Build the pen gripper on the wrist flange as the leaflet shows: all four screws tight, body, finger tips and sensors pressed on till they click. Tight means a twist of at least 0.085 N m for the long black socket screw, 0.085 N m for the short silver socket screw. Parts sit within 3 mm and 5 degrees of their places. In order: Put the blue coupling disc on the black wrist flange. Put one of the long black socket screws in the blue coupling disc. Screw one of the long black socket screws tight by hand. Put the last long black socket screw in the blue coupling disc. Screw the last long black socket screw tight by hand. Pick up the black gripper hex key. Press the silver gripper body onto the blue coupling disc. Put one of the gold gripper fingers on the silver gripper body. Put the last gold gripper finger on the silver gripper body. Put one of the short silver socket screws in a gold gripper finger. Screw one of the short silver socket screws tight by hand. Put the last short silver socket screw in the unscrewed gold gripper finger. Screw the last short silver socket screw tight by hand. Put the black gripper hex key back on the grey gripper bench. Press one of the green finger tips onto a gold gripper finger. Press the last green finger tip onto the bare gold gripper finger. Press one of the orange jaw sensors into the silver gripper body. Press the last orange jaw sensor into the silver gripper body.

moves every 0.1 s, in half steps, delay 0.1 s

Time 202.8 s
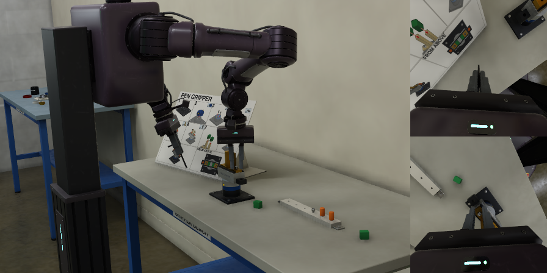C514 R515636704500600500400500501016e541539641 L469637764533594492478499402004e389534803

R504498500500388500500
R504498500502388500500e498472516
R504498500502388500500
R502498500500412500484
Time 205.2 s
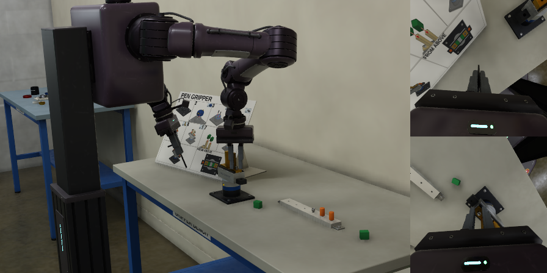C514 R515636704500600500401500516016e541539642 L469637764533594492478499402004e389534803

R502500498500428500500
R504498498500398500500e501474512
R504498500502388500500
R504498500502388500500
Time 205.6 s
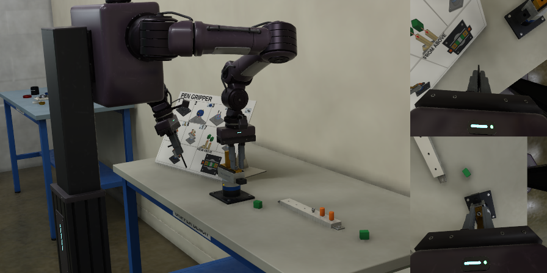C514 R516636704500600500408500460016e541536643 L469637764533594492478499402004e389534803

R502500500500388500500e498472520
R502498500500412500484
R502498500500458500500
hold
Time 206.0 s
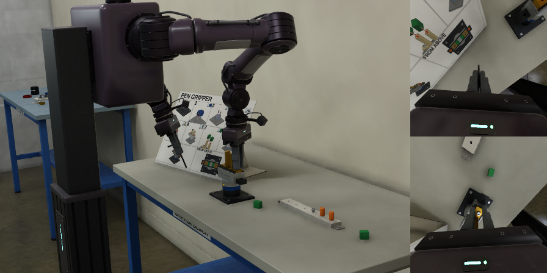C514 R516636705500600500457500410016e541530646 L469637764533594492478499402004e389534803

hold
hold
hold
R498500496500526498500
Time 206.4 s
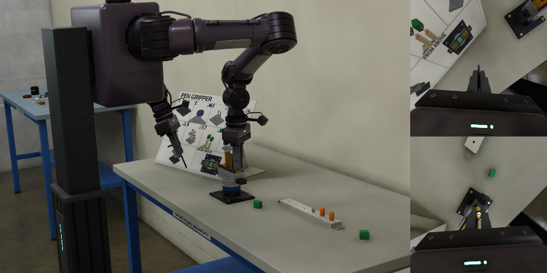C514 R516636705500600500458500409009e541530646 L469637764533594492478499402004e389534803

R497500494500572498500
R495500493500602500500e501524488
R495500493502610500500
R494500495500612500500
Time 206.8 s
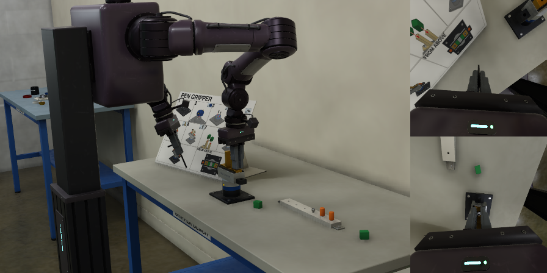C514 R516636705500600500415500447009e541533644 L469637764533594492478499402004e389534803

R492500495500612500500e499526492
R494500495500588500514e498518496
R496500498500540500507
R498500496500510500500
